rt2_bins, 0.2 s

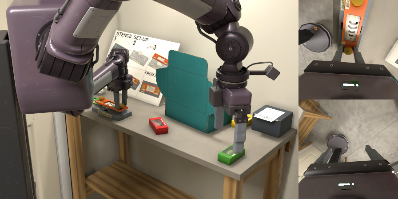R 418 -294 321, 0 0 -100, 0 -100 0, 110. L 274 548 60, 0 0 -100, 75 66 0, 35. Base. Camera 91 -1088 753, 17 91 -38, 98 -19 -1

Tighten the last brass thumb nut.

0 128 128 128 128 128 128 0 128 128 128 127 127 217 173 128 128 128
